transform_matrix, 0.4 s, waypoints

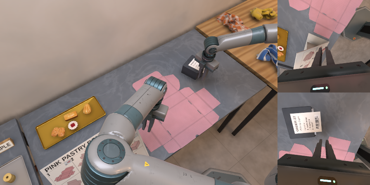R 672 -208 89, -2 -4 -100, -100 -9 2, 15. L 541 294 227, -6 16 -99, -83 -55 -4, 15. Base. Camera 244 514 1057, 47 -30 -83, -56 -83 -2
right matrix: 0.091 -0.996 -0.019 0.672 -0.995 -0.091 -0.038 -0.208 0.036 0.022 -0.999 0.089; gripper: 0.015
left matrix: 0.553 -0.831 -0.056 0.541 -0.817 -0.554 0.160 0.294 -0.164 -0.043 -0.986 0.227; gripper: 0.015
base: 0.000 0.000 0.000

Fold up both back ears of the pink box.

right matrix: 0.092 -0.996 -0.016 0.672 -0.995 -0.091 -0.037 -0.208 0.036 0.020 -0.999 0.050
left matrix: 0.128 -0.992 -0.021 0.606 -0.967 -0.130 0.219 0.244 -0.220 -0.008 -0.975 0.126
